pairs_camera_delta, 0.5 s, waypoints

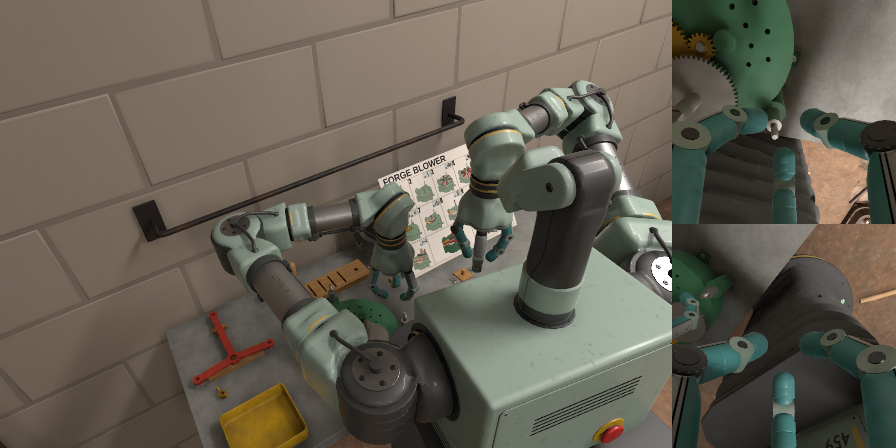R 268 62 815, 9 80 59, 64 40 -65, 29, tips 0 -23 146, 20 11 146, -20 11 146. L 131 146 963, 13 76 64, 24 -65 72, 30, tips 0 23 146, 20 -11 146, -20 -11 147. Base. Camera 876, -10 -80 -59

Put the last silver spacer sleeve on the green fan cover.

R: position x=+0 y=+0 z=+0 rotation rx=-0.5 ry=+0.3 rz=-0.4 grip=-1 thumb thumb_x=+0 thumb_y=+0 thumb_z=+0 index index_x=+0 index_y=+0 index_z=+0 middle middle_x=+0 middle_y=+0 middle_z=+0 | L: position x=-11 y=+15 z=+39 rotation rx=-4.7 ry=-8.6 rz=-4.3 grip=-1 thumb thumb_x=+0 thumb_y=+0 thumb_z=+0 index index_x=+0 index_y=+0 index_z=+0 middle middle_x=+0 middle_y=+0 middle_z=+0 | base forward=+0 left=+0 turn_left=+0.0
